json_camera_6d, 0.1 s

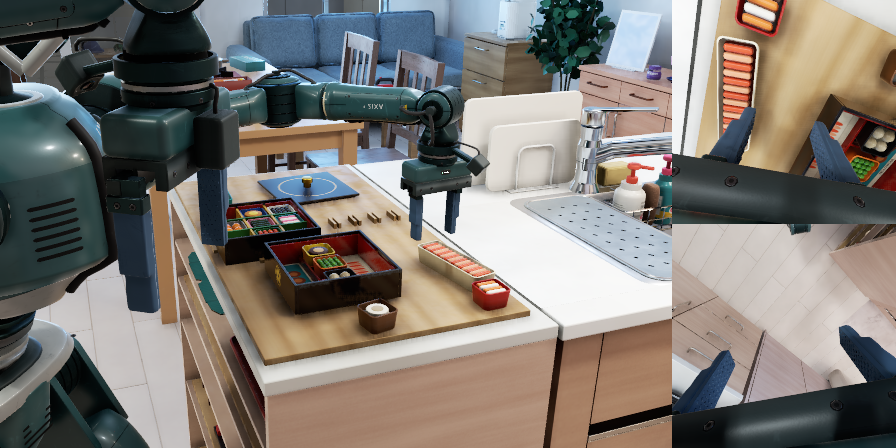R -116 26 563, 0 93 37, 25 -35 90, 110. L 164 8 1264, -1 93 36, -88 16 -44, 58. Base. Camera 590, 0 -93 -37
{"right": {"position": [-0.116, 0.026, 0.563], "rotation": [-0.967, -0.095, 0.235, 0.253, -0.353, 0.901], "gripper": 0.110}, "left": {"position": [0.164, 0.008, 1.264], "rotation": [0.468, 0.324, -0.822, -0.883, 0.162, -0.440], "gripper": 0.058}, "base": [0.000, 0.000, 0.000]}

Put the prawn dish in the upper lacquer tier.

{"right": {"position": [-0.116, 0.026, 0.563], "rotation": [-0.967, -0.095, 0.235, 0.253, -0.353, 0.901], "gripper": 0.110}, "left": {"position": [0.212, 0.001, 1.278], "rotation": [0.499, 0.316, -0.807, -0.867, 0.181, -0.465], "gripper": 0.058}, "base": [0.000, 0.000, 0.000]}
